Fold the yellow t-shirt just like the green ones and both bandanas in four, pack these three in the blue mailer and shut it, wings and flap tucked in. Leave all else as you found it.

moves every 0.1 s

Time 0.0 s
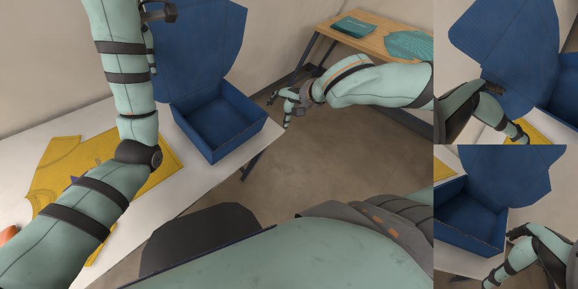C559 R554585334500600500469500595080t513490603i518589604m503590605e627525279 L462556351500600500531500405081t513510603i518411604m503411605e464573289 E482552

R499498499 L499498498
E490494
E466480
E433461
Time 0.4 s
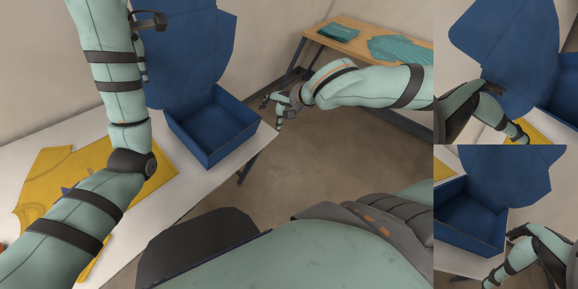C556 R546585337500600500461500592080t513490603i518589604m503590605e623525288 L453557347500600500539500408081t513510603i518411604m503411605e460573285 E477550

E402443
E382431
E376428
E387434
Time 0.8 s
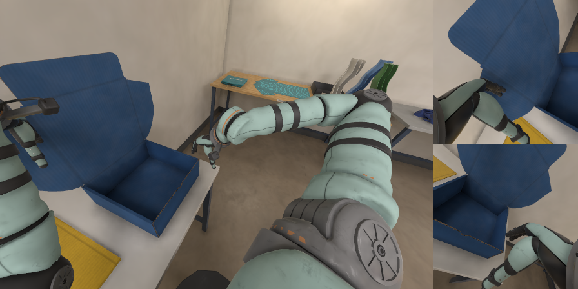C537 R492590342500600500422500562080t513490603i518589604m503590605e583530335 L406562305500600500578500438081t513510603i518411604m503411605e442578254 E449533

E413449
E449470
hold
hold
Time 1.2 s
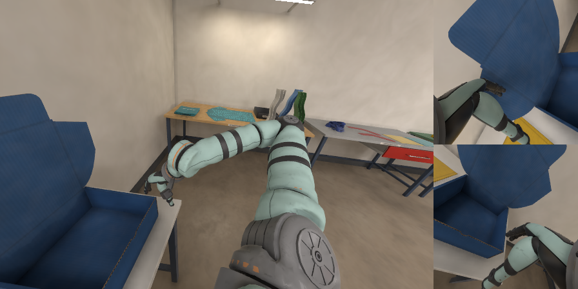C528 R467593335500600500410500543080t513490603i518589604m503590605e557533350 L392565279500600500591500458081t513510603i518411604m503411605e438581238 E435525

hold
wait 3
E502500
E513502
E533504
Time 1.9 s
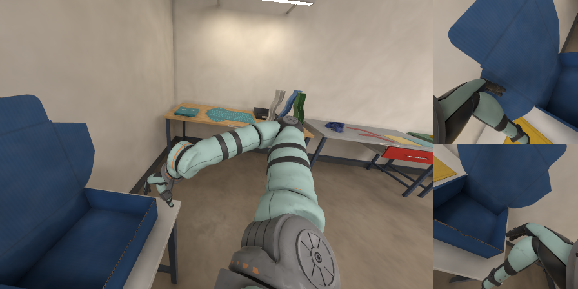C528 R468593335500600500410500543080t513490603i518589604m503590605e558533349 L392565280500600500590500457081t513510603i518411604m503411605e438581238 E436525

E560507
E587511
E612514
E633517
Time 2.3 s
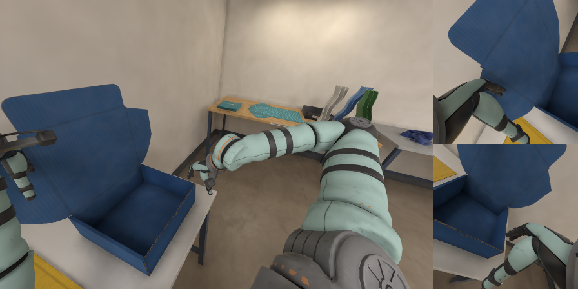C533 R504592341500600500429500571080t513490603i518589604m503590605e594532325 L414563314500600500571500429081t513510603i518411604m503411605e444580260 E455527

E650519
E663520
E669521
E670521
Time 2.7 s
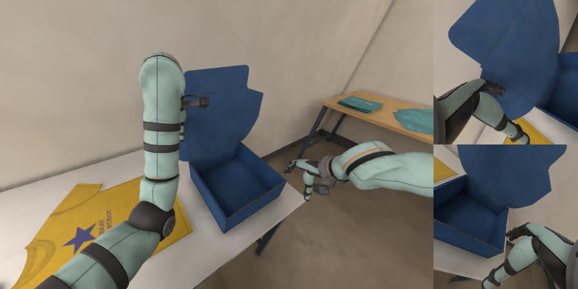C539 R566590323500600500481500598080t513490603i518589604m503590605e631530259 L477562351500600500519500402081t513510603i518411604m503411605e471578288 E489532

E665521
L499499499 E654519
E638517
E617515
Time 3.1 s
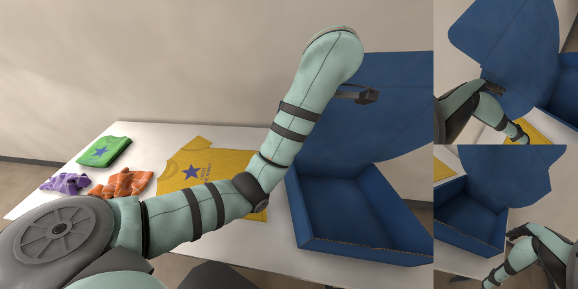C543 R612589253500600500556500583080t513490603i518589604m503590605e613529161 L569561336500600500444500417081t513510603i518411604m503411605e521577296 E535537

E592512
E565508
hold
hold
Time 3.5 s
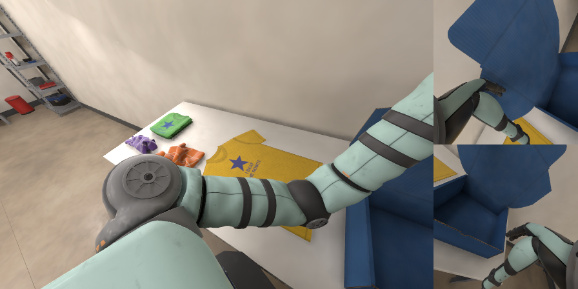C544 R613589216500600500580500560080t513490603i518589604m503590605e584529129 L600561309500600500420500440081t513510603i518411604m503411605e541577287 E554540

hold
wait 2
L498498500
hold
B499501502
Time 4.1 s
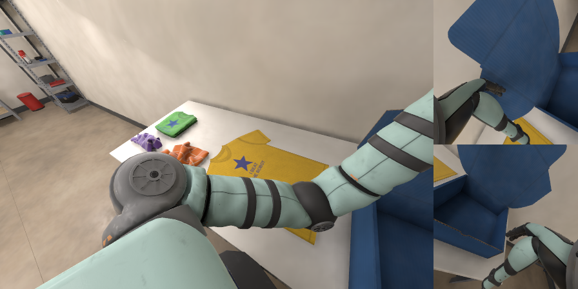C544 R613589214500600500581500558080t513490603i518589604m503590605e582529128 L601561307500600500419500442081t513510603i518411604m503411605e542577286 E555540

B495506511
B487514526
B478522542
B471528555
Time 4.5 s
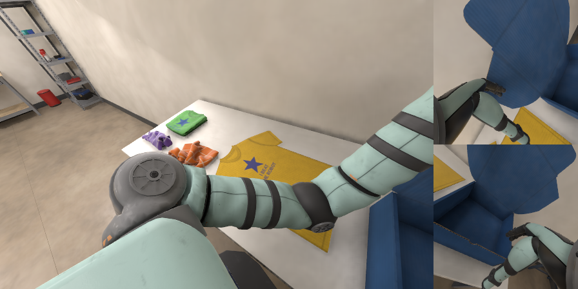C544 R612590214499600500581501558080t513490603i518589604m503590605e579529131 L600561307499600501419499442081t513510603i518411604m503411605e536577288 E555540

B467531562
B466533564
B468531561
B473526552
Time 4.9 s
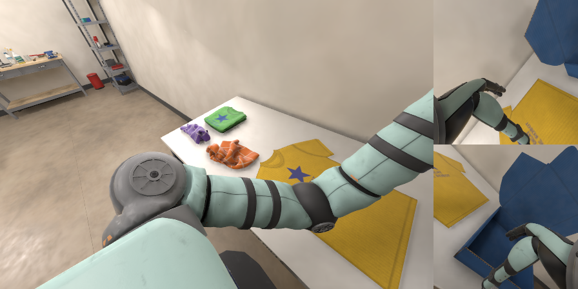C544 R613588213500600500581500558080t513490603i518589604m503590605e583529127 L601560306500600500419500442081t513510603i518411604m503411605e543577285 E555540

B480520539
B489512523
hold
R503501498
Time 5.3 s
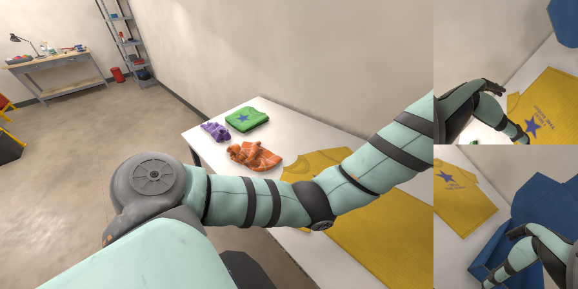C544 R614589214500600500581500558080t513490603i518589604m503590605e584529128 L602560307500600500419500442081t513510603i518411604m503411605e544577286 E555540

hold
hold
hold
hold
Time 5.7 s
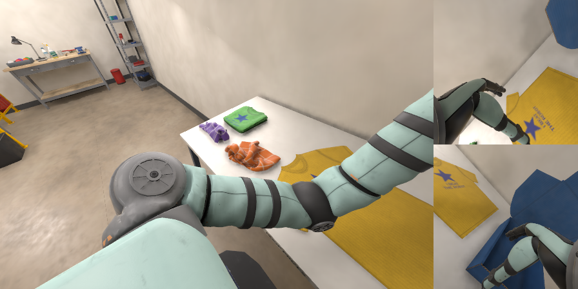C544 R613589214500600500581500558080t513490603i518589604m503590605e581529128 L601561307500600500419500442081t513510603i518411604m503411605e542577286 E555540

hold
hold
hold
hold
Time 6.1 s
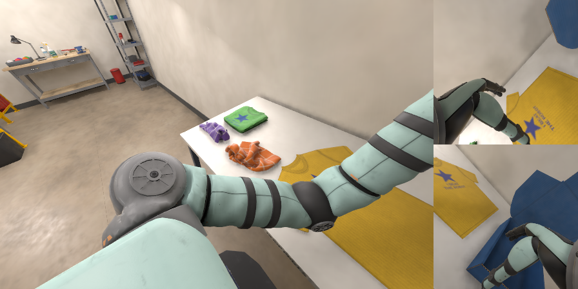C544 R613589214500600500581500558080t513490603i518589604m503590605e582529128 L601561307500600500419500442081t513510603i518411604m503411605e542577286 E555540

L497498501
L496500508499499499500
L495504520498498498500
L492508534497497496500e492511531
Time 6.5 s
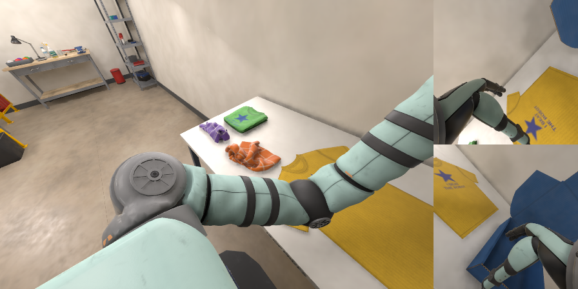C544 R613589214500600500581500558080t513490603i518589604m503590605e582529128 L601562311501600499420500441081t513510603i518411604m503411605e541578290 E555540

L487512547496495495500e486516543
L481515557496495494500e478519551
L473516563497495493500e469521556
L463516564498495493500e458521560
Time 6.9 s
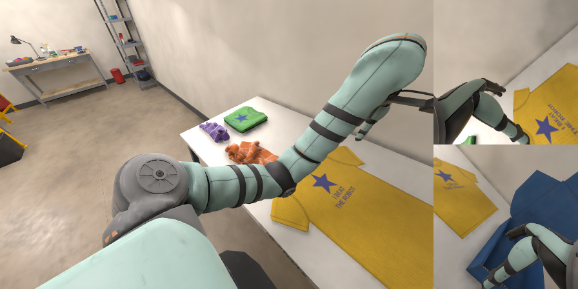C544 R613589214500600500581500558080t513490603i518589604m503590605e582529128 L593568334510599494424504435081t513510603i518411604m503411605e532587310 E555540

L455516561500496494500e447520561
L450515555502498496500e437515558
L446513546503499499500e430508553
L444511535503501501500e426501546
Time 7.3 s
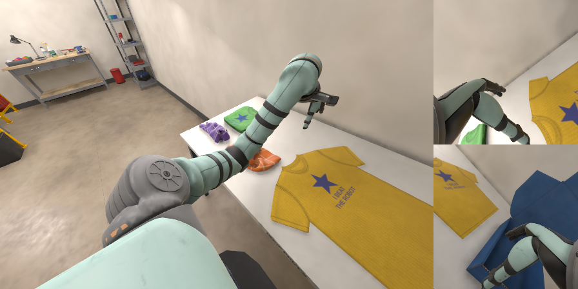C544 R613589214500600500581500558080t513490603i518589604m503590605e582529127 L575575356516599497427510432081t513510603i518411604m503411605e505594335 E555540

L446511523503503503500e426494537
L451510513502504505500e430486529
L456508505501505507500e438481521
L462508500500505508500e448479514
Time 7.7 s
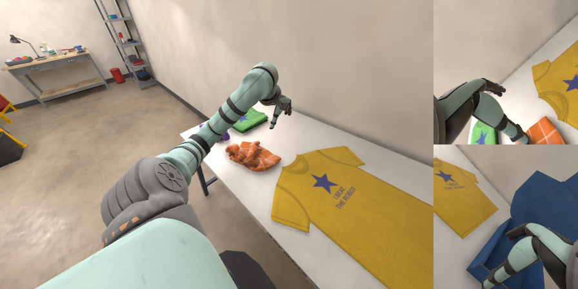C544 R613589214500600500581500558080t513490603i518589604m503590605e582529127 L551581365509600501423508437081t513510603i518411604m503410605e474589348 E555540

L470507497499504507500e458479510
L478505495499503506500e470482506
L485503496499502504500e481487503
L492500498500502502500
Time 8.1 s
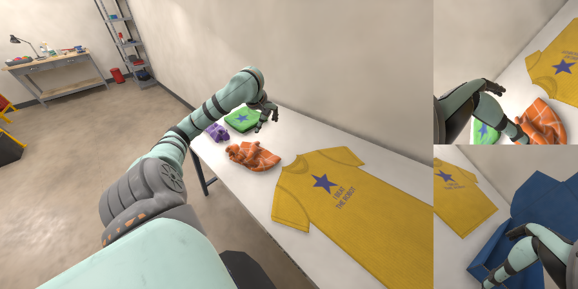C544 R613589214500600500581500558080t513490603i518589604m503590605e583529128 L541584364501600500420501440081t513510603i518411604m503410605e459581351 E555540

L497499499500501501500
hold
hold
hold
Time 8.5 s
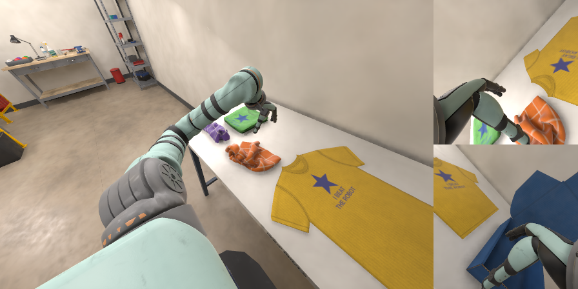C544 R613589214500600500581500558080t513490603i518589604m503590605e582529128 L540584364500600500419500441081t513510603i518411604m503410605e458581351 E555540

hold
L499497499
L498497499
hold
hold
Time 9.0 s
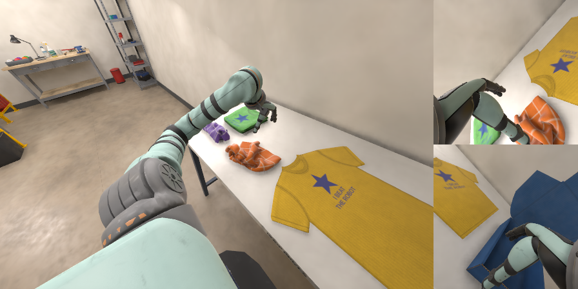C544 R613589214500600500581500558080t513490603i518589604m503590605e582529128 L539584363500600500419500441081t513510603i518411604m503410605e458580352 E555540

E499500
E486502
E459506
E425511
